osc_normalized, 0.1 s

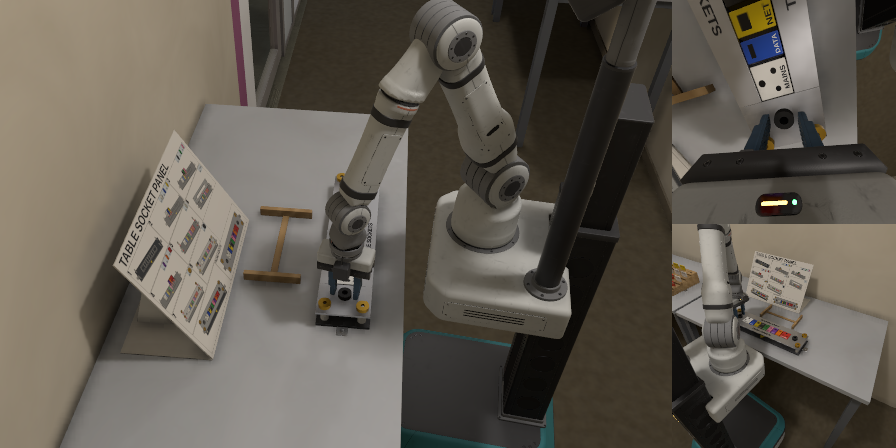R 336 226 60, 0 0 -100, -100 8 0, 39. Base. Camera 179 1176 1145, 14 -72 -68, -98 -20 1

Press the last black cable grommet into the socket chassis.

[0.004, 0.008, 0.114, 0.000, 0.000, 0.000, -0.10, 0.000, 0.000, 0.000]
